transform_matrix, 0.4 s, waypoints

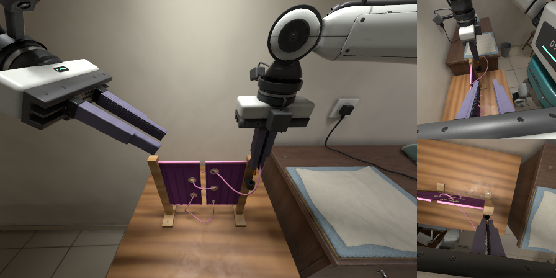R 409 -121 1120, 0 0 -100, 2 -100 0, 5. L 366 98 1227, 0 -77 -64, -100 -1 0, 32. Base. Head 0 35. Camera 158 0 1374, 81 0 -58, 0 -100 0
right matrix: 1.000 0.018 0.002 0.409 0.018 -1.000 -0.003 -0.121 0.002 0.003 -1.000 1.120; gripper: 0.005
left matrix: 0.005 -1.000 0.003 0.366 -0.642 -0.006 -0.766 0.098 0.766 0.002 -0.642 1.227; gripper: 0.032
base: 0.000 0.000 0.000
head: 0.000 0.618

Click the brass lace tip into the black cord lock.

right matrix: 1.000 0.004 0.002 0.410 0.004 -1.000 0.000 -0.122 0.002 0.000 -1.000 1.116; gripper: 0.000
left matrix: 0.007 -1.000 0.003 0.366 -0.642 -0.007 -0.766 0.098 0.766 0.003 -0.642 1.227
